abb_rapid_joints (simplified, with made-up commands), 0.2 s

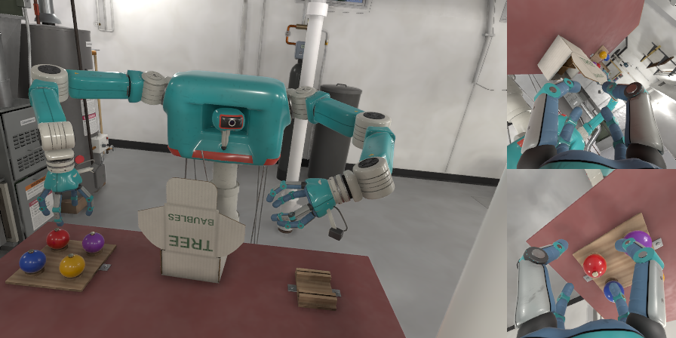R joints 73 72 -83 97 -87 73 -152, 468 -369 104, -2 -1 -100, 98 20 -2, 88, tips 0 -51 123, 51 0 123, 0 51 123, -51 0 123. L joints 76 51 -74 56 -27 73 1, 579 183 233, -6 -87 -49, 100 -7 0, 46, tips 0 29 123, 29 0 123, 0 -30 123, -30 0 123. Torso joints 460. Base. Camera 1201 130 564, -93 -1 -36, -5 99 9
T_ROB_R: MoveAbsJ [73.5,71.6,-83.2,96.7,-87.5,73.4,-152.0], v10, fine, tool0;
T_ROB_R: g_MoveTo 88.3;
T_ROB_R: Set_thumb [0.0,-51.0,123.3];
T_ROB_R: Set_index [51.1,0.0,123.2];
T_ROB_R: Set_middle [0.0,50.7,123.3];
T_ROB_R: Set_ring [-50.7,0.0,123.3];
T_ROB_L: MoveAbsJ [75.6,50.9,-74.0,56.2,-27.0,72.6,1.3], v10, fine, tool0;
T_ROB_L: g_MoveTo 45.7;
T_ROB_L: Set_thumb [0.0,29.4,123.0];
T_ROB_L: Set_index [29.4,0.0,123.1];
T_ROB_L: Set_middle [0.0,-29.7,123.1];
T_ROB_L: Set_ring [-29.8,0.0,122.8];
Set_torso [460.0];
Set_base [0.0,0.0,0.0];

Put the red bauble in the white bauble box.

T_ROB_R: MoveAbsJ [72.0,69.2,-83.6,93.5,-88.4,72.0,-153.0], v80, fine, tool0;
T_ROB_R: Set_thumb [0.0,-50.9,123.4];
T_ROB_R: Set_index [50.8,0.0,123.2];
T_ROB_R: Set_middle [0.0,50.8,123.2];
T_ROB_R: Set_ring [-50.8,0.0,123.2];
T_ROB_L: MoveAbsJ [75.6,50.8,-74.0,56.1,-27.0,72.6,1.2], v10, fine, tool0;
T_ROB_L: g_MoveTo 45.8;
T_ROB_L: Set_thumb [0.0,29.5,123.0];
T_ROB_L: Set_index [29.7,0.0,123.2];
T_ROB_L: Set_middle [0.0,-30.3,122.9];
T_ROB_L: Set_ring [-30.1,0.0,122.9];
Set_base [0.1,0.0,0.0];
